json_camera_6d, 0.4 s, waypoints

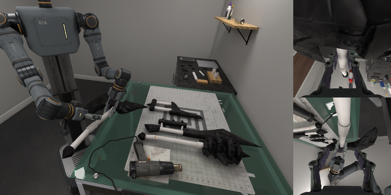R -267 85 768, 33 19 92, -89 -24 38, 76. L -215 86 892, -40 90 19, 86 44 -25, 25. Camera 745, 5 -84 -54
{"right": {"position": [-0.267, 0.085, 0.768], "rotation": [-0.298, 0.950, -0.090, -0.894, -0.244, 0.375], "gripper": 0.076}, "left": {"position": [-0.215, 0.086, 0.892], "rotation": [0.308, -0.066, 0.949, 0.864, 0.437, -0.250], "gripper": 0.025}}

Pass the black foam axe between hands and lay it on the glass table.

{"right": {"position": [-0.279, 0.064, 0.723], "rotation": [-0.296, 0.951, -0.085, -0.896, -0.246, 0.371], "gripper": 0.076}, "left": {"position": [-0.164, 0.053, 0.990], "rotation": [0.319, -0.056, 0.946, 0.852, 0.454, -0.261], "gripper": 0.000}}
